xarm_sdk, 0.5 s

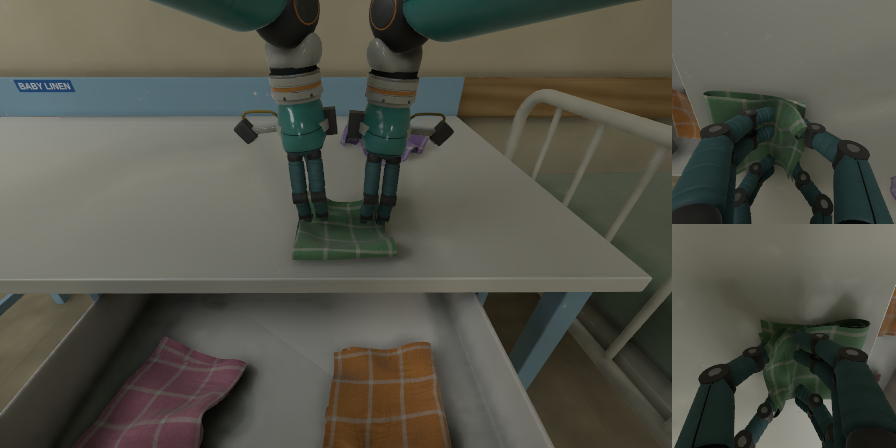R 579 -51 827, -1 8 -100, -100 0 1, 20, tips 0 -19 146, 12 18 146, -12 18 147. L 578 30 831, 0 -10 -99, 100 0 0, 21, tips 0 20 146, 12 -18 147, -12 -18 146. Base. Head 0 34. Camera 197 0 1058, 83 0 -56, 0 -100 0
right.set_servo_cartesian([578.9, -51.5, 826.8, 179.6, 4.7, -90.2])
right.set_gripper_position(137)
right.move_thumb(0.0, -19.4, 145.6)
right.move_index(11.5, 18.0, 146.4)
right.move_middle(-11.5, 18.0, 146.6)
left.set_servo_cartesian([578.1, 29.7, 831.4, -179.9, 5.8, 90.2])
left.set_gripper_position(141)
left.move_thumb(0.0, 19.7, 145.6)
left.move_index(11.5, -18.2, 146.5)
left.move_middle(-11.5, -18.3, 146.3)
base.move(0.0, 0.0, 0.0)
head.move(0.0, 34.3)

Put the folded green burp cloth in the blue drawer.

right.set_servo_cartesian([579.7, -51.4, 839.0, 179.6, 4.7, -90.2])
right.set_gripper_position(228)
right.move_thumb(0.0, -25.7, 145.6)
right.move_index(11.5, 25.5, 146.5)
right.move_middle(-11.5, 24.6, 146.6)
left.set_servo_cartesian([579.0, 29.6, 843.6, -179.9, 5.8, 90.2])
left.set_gripper_position(229)
left.move_thumb(0.0, 26.0, 145.6)
left.move_index(11.5, -24.5, 146.6)
left.move_middle(-11.5, -25.1, 146.4)
